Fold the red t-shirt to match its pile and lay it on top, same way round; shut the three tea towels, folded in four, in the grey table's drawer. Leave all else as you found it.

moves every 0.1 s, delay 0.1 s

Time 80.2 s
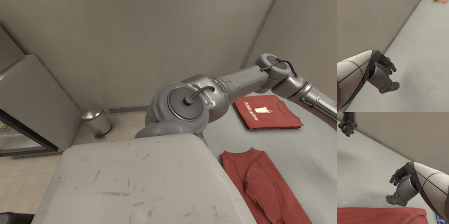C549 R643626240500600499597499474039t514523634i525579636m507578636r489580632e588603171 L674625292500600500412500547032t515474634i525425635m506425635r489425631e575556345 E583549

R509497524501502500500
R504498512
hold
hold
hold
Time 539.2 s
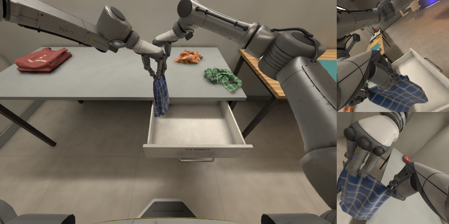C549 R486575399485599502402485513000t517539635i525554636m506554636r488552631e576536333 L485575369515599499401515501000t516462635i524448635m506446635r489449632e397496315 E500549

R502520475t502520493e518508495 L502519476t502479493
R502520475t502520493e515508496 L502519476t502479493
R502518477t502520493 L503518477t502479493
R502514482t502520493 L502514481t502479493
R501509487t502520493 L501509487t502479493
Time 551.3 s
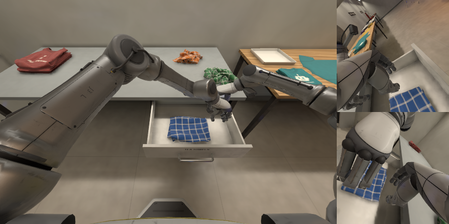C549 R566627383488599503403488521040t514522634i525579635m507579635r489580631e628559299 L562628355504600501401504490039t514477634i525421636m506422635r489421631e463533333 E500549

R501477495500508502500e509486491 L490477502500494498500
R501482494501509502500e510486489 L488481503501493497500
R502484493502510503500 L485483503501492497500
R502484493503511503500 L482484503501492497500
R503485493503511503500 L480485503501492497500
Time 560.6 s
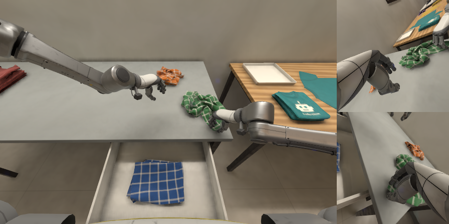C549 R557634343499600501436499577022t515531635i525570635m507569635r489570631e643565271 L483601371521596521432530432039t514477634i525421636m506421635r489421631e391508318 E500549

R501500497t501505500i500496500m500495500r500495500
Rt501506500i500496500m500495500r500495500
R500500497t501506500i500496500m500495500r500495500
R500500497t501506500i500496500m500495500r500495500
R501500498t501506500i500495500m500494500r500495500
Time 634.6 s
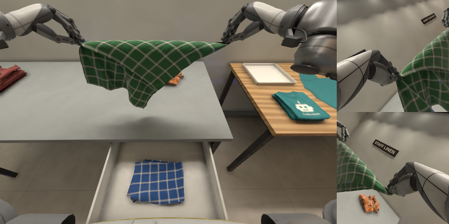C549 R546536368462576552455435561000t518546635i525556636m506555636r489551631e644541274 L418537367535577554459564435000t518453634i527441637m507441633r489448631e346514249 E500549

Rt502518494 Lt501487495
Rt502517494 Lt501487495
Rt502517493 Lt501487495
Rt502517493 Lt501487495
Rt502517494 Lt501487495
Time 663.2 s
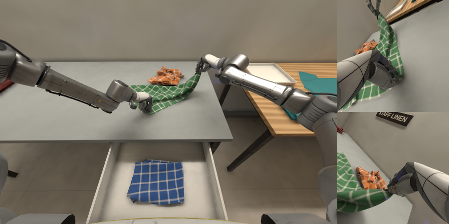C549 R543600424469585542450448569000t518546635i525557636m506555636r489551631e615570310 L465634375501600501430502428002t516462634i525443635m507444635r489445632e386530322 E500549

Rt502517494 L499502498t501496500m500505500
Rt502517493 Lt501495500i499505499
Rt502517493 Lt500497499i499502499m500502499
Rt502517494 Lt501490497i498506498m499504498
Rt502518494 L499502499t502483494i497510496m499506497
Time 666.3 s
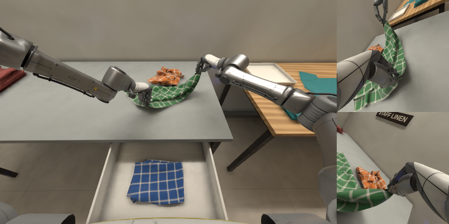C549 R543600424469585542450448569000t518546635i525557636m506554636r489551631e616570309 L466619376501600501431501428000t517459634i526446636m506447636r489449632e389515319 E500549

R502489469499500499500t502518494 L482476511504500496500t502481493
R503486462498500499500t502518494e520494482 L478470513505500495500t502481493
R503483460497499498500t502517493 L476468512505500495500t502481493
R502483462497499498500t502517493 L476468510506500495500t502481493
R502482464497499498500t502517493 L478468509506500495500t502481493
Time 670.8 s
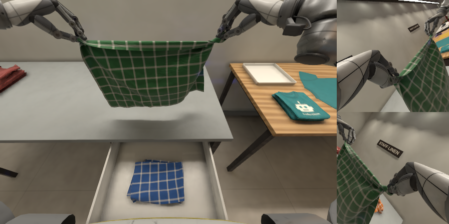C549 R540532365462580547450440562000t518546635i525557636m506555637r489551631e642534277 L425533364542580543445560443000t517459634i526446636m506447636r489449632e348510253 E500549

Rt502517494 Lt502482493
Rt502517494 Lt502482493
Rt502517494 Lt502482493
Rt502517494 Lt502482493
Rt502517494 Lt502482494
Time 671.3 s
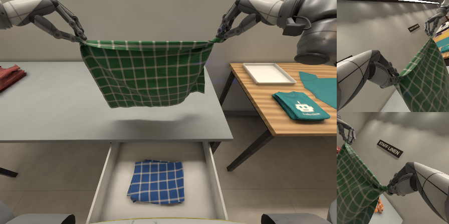C549 R540532365462580547450440562000t518546635i525557636m506555637r489551631e642534277 L425533364542580543445560443000t517459634i526446636m506447636r489449632e348510253 E500549

Rt502517494 Lt502482494
Rt502517494 Lt502482493
Rt502517494 Lt502482493
Rt502517494 Lt502482493
Rt502517494 Lt502482493
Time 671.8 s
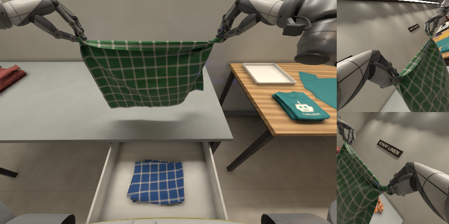C549 R540532365462580547450440562000t518546635i525557636m506555637r489551631e642534277 L425533364542580543445560443000t517459634i526446636m506447636r489449632e348510253 E500549

Rt502517494 Lt502482493
Rt502517494 Lt502482493
Rt502517494 Lt502482493
Rt502517494 Lt502482493
Rt502517494 Lt502482493
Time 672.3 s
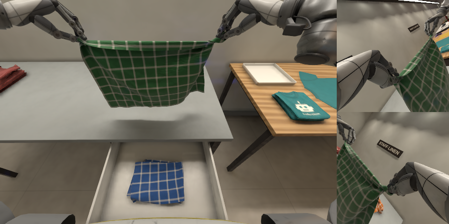C549 R540532365462580547450440562000t518546635i525557636m506555637r489551631e642534277 L425533364542580543445560443000t517459634i526446636m506447636r489449632e348510253 E500549

Rt502517494 Lt502482493
Rt502517494 Lt502482493
Rt502517494 Lt502482494
Rt502517494 Lt502482494
Rt502517494 Lt502482493
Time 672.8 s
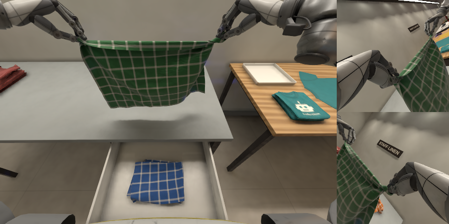C549 R540532365462580547450440562000t518546635i525557636m506555637r489551631e642534277 L425533364542580543445560443000t517459634i526446636m506447636r489449632e348510253 E500549

Rt502517494 Lt502482493
Rt502517494 Lt502482493
Rt502517494 Lt502482493
Rt502517494 Lt502482493
Rt502517494 Lt502482493 B495500500
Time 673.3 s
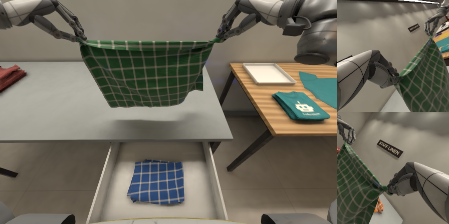C549 R540532365462580547450440562000t518546635i525557636m506555637r489551631e642534277 L425533364542580543445560443000t517459634i526446636m506447636r489449632e348510253 E500549

Rt502517494 Lt502482493 B482499501
Rt502517494 Lt502482493 B467499501
Rt502517494 Lt502482493 B455499501
Rt502517494 Lt502482493 B450499501
Rt502517494 Lt502482494 B453498502
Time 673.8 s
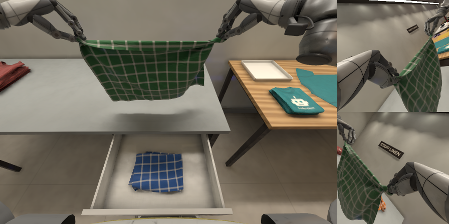C549 R540532364462580547450439562000t518546635i525557636m506555637r489551631e642534277 L425532363542579544445561443000t517459634i526446636m506447636r489449632e348510252 E500549

Rt502517494 Lt502482494 B464499501
Rt502517494 Lt502482493 B480499501
Rt502517494 Lt502482493
Rt502517494 Lt502482493
Rt502517494 Lt502482493
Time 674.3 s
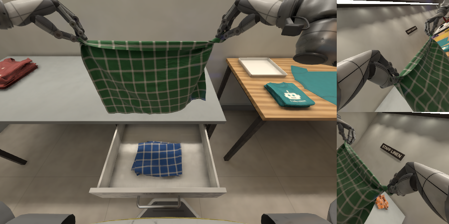C549 R540533365462580547450440562000t518546635i525557636m506555637r489551631e642534278 L425533364542580543445560443000t517459634i526446636m506447636r489449632e348510253 E500549

Rt502517494 Lt502482493
Rt502517494 Lt502482493
Rt502517494 Lt502482493
Rt502517494 Lt502482493
Rt502517494 Lt502482493
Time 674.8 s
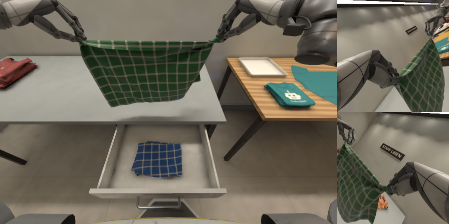C549 R540532365462580547450440562000t518546635i525557636m506555637r489551631e642534278 L425533364542580543445560443000t517459634i526446636m506447636r489449632e348510253 E500549

Rt502517494 Lt502482493
Rt502517494 Lt502482493
Rt502517494 Lt502482494
Rt502517494 Lt502482494
Rt502517494 Lt502482493
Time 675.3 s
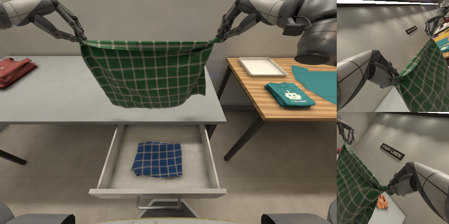C549 R540532365462580547450440562000t518546635i525557636m506555637r489551631e642534277 L425533364542580543445560443000t517459634i526446636m506447636r489449632e348510253 E500549

Rt502517494 Lt502482493
Rt502517494 Lt502482493
Rt502517494 Lt502482493
Rt502517494 Lt502482493
Rt502517494 Lt502482493
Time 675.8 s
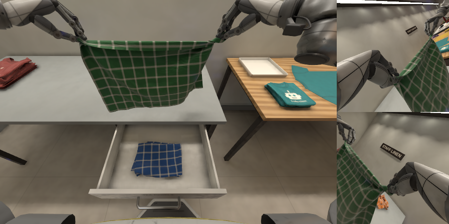C549 R540532365462580547450440562000t518546635i525557636m506555637r489551631e642534277 L425533364542580543445560443000t517459634i526446636m506447636r489449632e348510253 E500549

Rt502517494 Lt502482493
Rt502517494 Lt502482493
Rt502517494 Lt502482493
Rt502517494 Lt502482493
Rt502517494 Lt502482494
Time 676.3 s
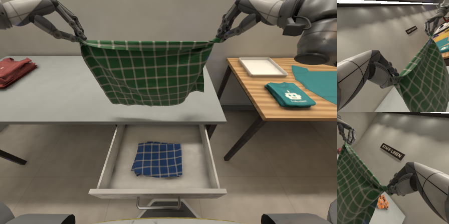C549 R540532365462580547450440562000t518546635i525557636m506555637r489551631e642534277 L425533364542580543445560443000t517459634i526446636m506447636r489449632e348510253 E500549

Rt502517494 Lt502482494
Rt502517494 Lt502482493
Rt502517494 Lt502482493
Rt502517494 Lt502482493
Rt502517494 Lt502482493
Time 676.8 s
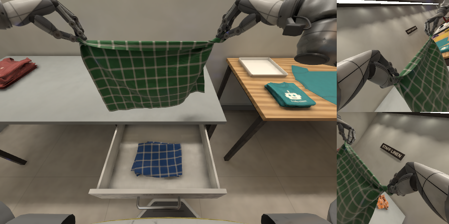C549 R540532365462580547450440562000t518546635i525557636m506555637r489551631e642534277 L425533364542580543445560443000t517459634i526446636m506447636r489449632e348510253 E500549

Rt502517494 Lt502482493
Rt502517494 Lt502482493
Rt502517494 Lt502482493
Rt502517494 Lt502482493
Rt502517494 Lt502482493
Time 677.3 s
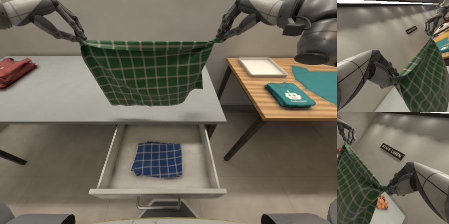C549 R540532365462580547450440562000t518546635i525557636m506555637r489551631e642534277 L425533364542580543445560443000t517459634i526446636m506447636r489449632e348510253 E500549

Rt502517494 Lt502482493
R500501499t502517494 L501501499t502482493
R501508499t502517494 L501507500t502482494
R501516500501500501500t502517494 L502515501501500499500t502482494
R501525502502500502500t502517494 L503523503502500498500t502482493
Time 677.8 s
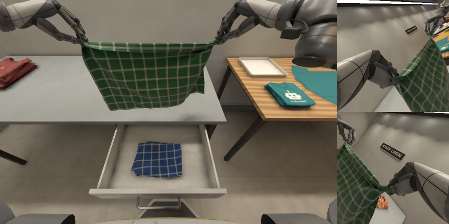C549 R540536365462579548450439561000t518546635i525557636m506555637r489551631e642537277 L426536365543579544445561443000t517459634i526446636m506447636r489449632e348511254 E500549

R501531505t502517494 L503529506t502482493
R501531508501501501500t502517494 L502530510t502482493
R500528511t502517494 L501528513t502482493
R499526516499501500500t502517494 L500525517500498501500t502482493
R499524521t502517494 L499523521t502482493
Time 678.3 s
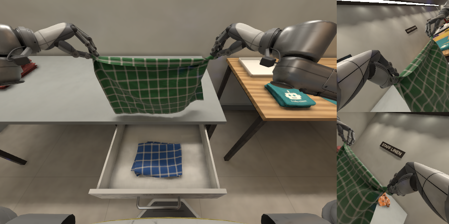C549 R540551371461578549452438562000t518546635i525557636m506555636r489551631e641551280 L427551371543579544446562443000t517459634i526446636m506447636r489449632e346518260 E500549

R499522526499501499500t502517494 L498522525500498501500t502482494
R499521528t502517494 L498521528500498501500t502482494
R499521529500501499500t502517494 L499520529499498501500t502482493
R500521529499501499500t502517494 L500520529499498501500t502482493
R500520528499501499500t502517494 L500519528500498501500t502482493
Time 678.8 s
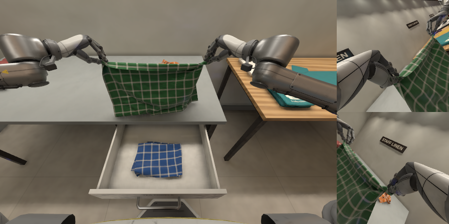C549 R539564386463580548452440563000t518546635i525557636m506555636r489551631e635559289 L426564386541580544446560441000t517459634i526446636m506447636r489449632e348526274 E500549

R500520527t502517494 L499520527500497501500t502482493
R499520527500501499500t502517494 L499520526500497501500t502482493
R499520526t502517494 L499521526500497501500t502482493
R500521526500501499500t502517494 L499520526500497501500t502482494
R500520526500501499500t502517494 L499521525499497501500t502482494
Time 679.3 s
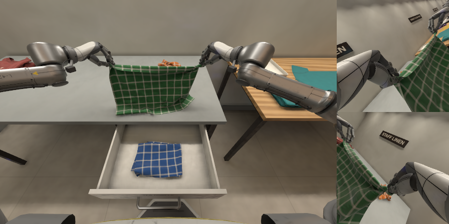C549 R539576401465581547451441565000t518546635i525557636m506555636r489551631e628565297 L426575401538581545448559438000t517459634i526446636m506447636r489449632e353536287 E500549

R500520526499501500500t502517494 L500520525499496501500t502482493
R500520526499501500500t502517494 L500519526500496501500t502482493
R500520526t502517494 L500520526500497501500t502482493
R500519526500501499500t502517494 L499520526500497501500t502482493
R500520526500502499500t502517494 L499519526500496501500t502482493
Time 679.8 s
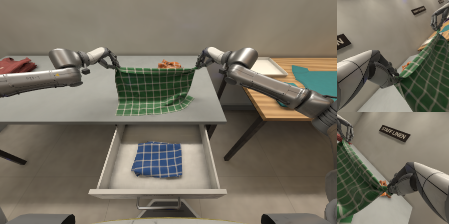C549 R539586414466582546451443566000t518546635i525557636m506555637r489551631e622568304 L425586414535582545451557434000t517459634i526446636m506447636r489449632e358542296 E500549

R499519526t502517494 L499520526500496501500t502482493
R499519527500502500500t502517493 L500520527500496501500t502482494
R500519528500502500500t502517493 L500519528501496501500t502482494
R500519528501502500500t502517494 L499519528501496501500t502482493
R500519527501502500500t502518494 L499519527501496500500t502482493
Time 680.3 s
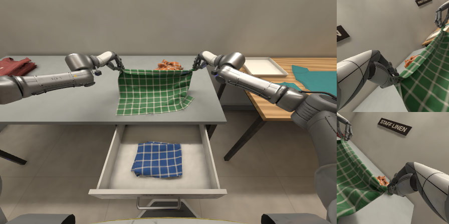C549 R538598431467583546453444568000t518546635i525556636m506554636r489551631e610571314 L425598431531583547455556431000t517459634i526446636m506447636r489449632e369552309 E500549

R500520526500503500500t502518494 L500519526501496500500t502482493
R500521524t502518494 L500522523500496500500t502482493
R500523520501503500500t502517493 L500523520501496501500t502482493
R501524518502503500500t502517493 L500525518501496500500t502482493
R501528515501504500500t502517493 L499528515501496500500t502482494
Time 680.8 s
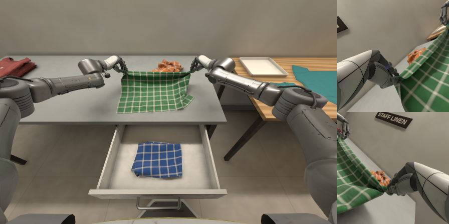C549 R538610442469582547455443569000t518546635i525557636m506555636r489551631e600571320 L425610442529582549459557429000t517459634i526446636m506447636r489449632e380558317 E500549

R500527513502504500500t502518494 L500528513502496500500t502482494
R500525508501503500500t502518494 L500524509t502482493
R500517505501502500500t502518494 L500517505501498500500t502482493
R500507501t502517494 L501507501t502482493
Rt502517493 Lt502482493
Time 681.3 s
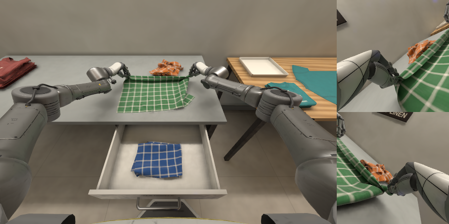C549 R538622449471581550459442570000t518546635i525557636m506555637r489551631e588575324 L424623448527582551462558428000t517459634i526446636m506447636r489449632e392569322 E500549

R500498496t502517493 Lt502482493
Rt502517494 Lt502482493
Rt502518494 Lt502482494
Rt502518494 Lt502482494
R499499495t502517494 L501498496t502482493
Rt502517493 L501498495t502482493
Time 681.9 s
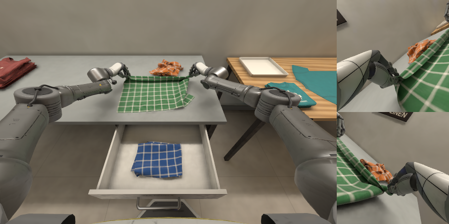C549 R538622449471581550459442570000t518546635i525557636m506555636r489551631e588575324 L425622449527581551462558428000t517459634i526446636m506447636r489449632e392570322 E500549

R500499495t502517493 Lt502482493
R500498496t502517494 Lt502482493
Rt502518494 Lt502482493
Rt502518494 Lt502482493
Rt502517494 Lt502482494
Rt502517493 L501499497t502482494
R499501496t502517493 L501502497t502482493
R499505496t502517494 L501505497t502482493
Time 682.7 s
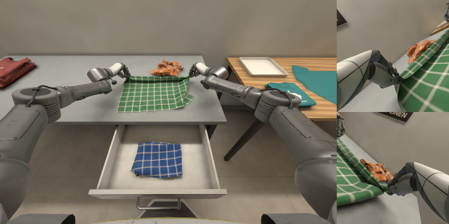C549 R538623449471581550459442570000t518546635i525557636m506554636r489551631e588576324 L425622448527581551462558428000t517459634i526446636m506447636r489449632e392570321 E500549

R499510497t502518494 L501510498t502482493
R500512498t502518494 L501512499t502482493
R500510498t502518494 L501511498t502482493
R500507497t502517493 L500507498t502482493
Rt502517493 Lt502482494
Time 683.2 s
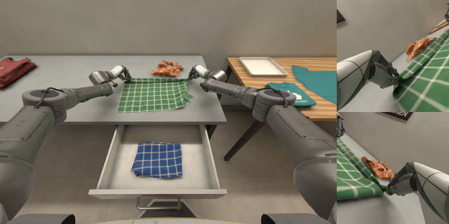C549 R538628449471581550459442570000t518546635i525557636m506555637r489551631e585576325 L425628448527581551462558428000t517459634i526446636m506447636r489449632e396574322 E500549

Rt502517493 L501499497t502482494
Rt502518494 Lt502482493
R499499496t502518494 Lt502482493
Rt502518494 Lt502482493
Rt502517494 Lt502482493
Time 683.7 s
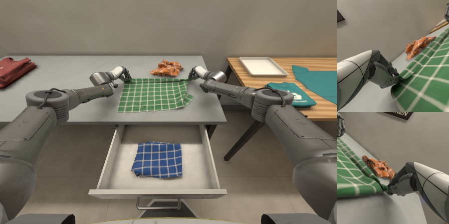C549 R538629449471581550459442570000t518546635i525557636m506555637r489551631e585576325 L425629449527581551462558428000t517459634i526446636m506447636r489449632e396574323 E500549

Rt502517494 Lt502482494i496511496
Rt501510496i499495498m500498498r500505501 Lt501488496i497505498m500502498r500495501
Rt498493499i500509500m500511499r500516501 Lt499503499i500490501m500488500r499484501
Rt497479499i500519500m500524501r500528502 Lt497516500i501478501m500480501r500473502
Rt496476500i500520500m500519500r500519500 Lt497519500i500479500m500478499r500482499
Rt497482499m500513499r500509498 Li499485499r500491498
Rt499493500m500504499r500503498 Lr500496498
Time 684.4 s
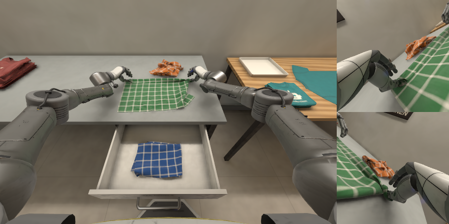C549 R538629449471581550459442570034t515526635i525577636m506576636r489576633e585576325 L424629449527581551462558428033t514474634i526425636m507425636r489424632e396574323 E500549

Rt500498500i500501500 Lm500498500
Lr500498500
hold
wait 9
R502496495 L499496495
R504491493 L496492494
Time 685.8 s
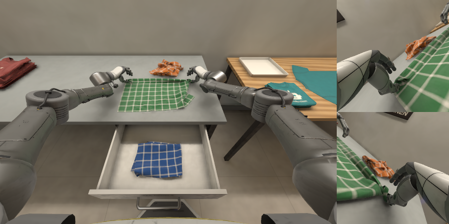C549 R538629449471581550459442570040t514523634i525579636m507579636r489579631e585576325 L425629449527581551462558428040t514478634i525421636m507421635r489421631e395573322 E500549

R507486490 L493486491
R510482489 L491481489
R511479488499500500500 L490480488499499501500
R509479488497500499500 L492479489497500501500
R507479489495500498500 L494479490495500502500
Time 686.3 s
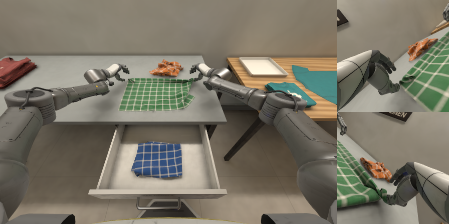C549 R543621446472582549458443571040t514523634i525579636m506579636r489579631e595576321 L420621445525582551462557427040t514478634i525421636m507421635r489421631e385567318 E500549

R507478490494500497500 L493478491494500503500
R507477490494500496500e511468504 L494478490494500503500
R506477490494500496500 L495477489493501503500
R504480491495500497500 L497481490494501503500
R503486492496500498500 L497484493496500502500
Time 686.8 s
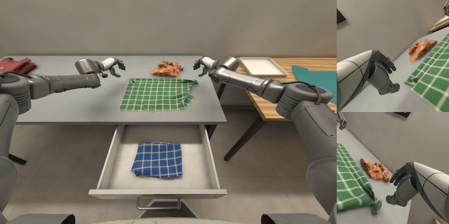C549 R547610442477588541456453576040t514523634i525579636m506579636r489579631e603563321 L416610441521588542459547422040t514478634i525421636m507421635r489421631e380548318 E500549

R501492494497499499500 L498492495497500501500
hold
L501499498
hold
hold
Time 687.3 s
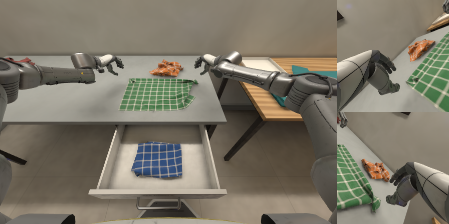C549 R548608440478590538454456578040t514523634i525579636m506579636r489579631e603559321 L415608440520590539459544420040t514478634i525421636m507421635r489421631e381544318 E500549

hold
R498499495499497499500t501504500i500495500m500497500r500497500 L502499492499501501500t500497500i500503500m500502500r500502500
R497499492498493498500t500503500i500497500m500499500r500495500 L504499484498503502500t500498500i500502500m500501500r500504500
R496498488498489496500t501508499i500495499m500497499r500496500e493477507 L505499476497506503500t500493499i499505499m500502500
R493498483497486495500t500502500i500498500m500497500r500499500e493491506 L506499471496508503500t500498500i500502500m500502500
R492498482496484495500t500503499i500496499m500498499 L507500469495508503500t500498500i500502500m500501500
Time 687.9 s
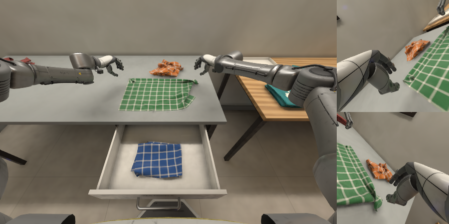C549 R546608437477592533444460572031t515528634i525574635m506576635r489574631e603551322 L417608433519592535452540422033t515473634i525425635m507423635r489425631e377538315 E500549

R492500482495483496500t500499500i499500500m500499500 L507501469494508503500t500492498i500505499m500503499
R493502483495483496500i500501500 L507502470494509503500t499500500i500501500m500501500
R493502484495483495500r500499500 L507502472495509504500i500498501
R494502484495483495500 L506502473495508504500i500497501
R494502484495483495500 L506502473494508503500
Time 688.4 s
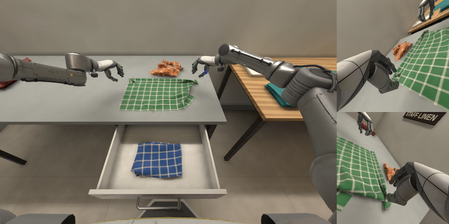C549 R542609429477595521423469556030t515528634i525574635m506574635r489575631e600555323 L419609419518595525440531426029t515471633i525427635m507425635r489425631e375529312 E500549

R495502485495484495500 L506502475494509503500
R494503485496484496500 L506502476495509503500
R494504484497483496500 L507503477495509503500e506493503
R495503484498483496500 L506504478496508504500e502498501
R495504484499483496500 L505505479497508504500e501500501
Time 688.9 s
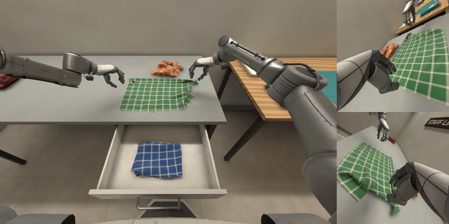C549 R539611421481598507406480528030t515528634i525574635m506574635r489574631e589556328 L423611405514598514427520435031t515473634i525425636m507425635r489425631e375521311 E500549

R495506484499483496500 L505505479497508503500e500502501
R495507484499483496500 L506506480498508502500e500503501
R494507484500483496500 L506507481498508503500e500504501
R495508484500483495500 L506508481498508503500e500506502
R496509483500483495500 L506508481497508503500e499509502
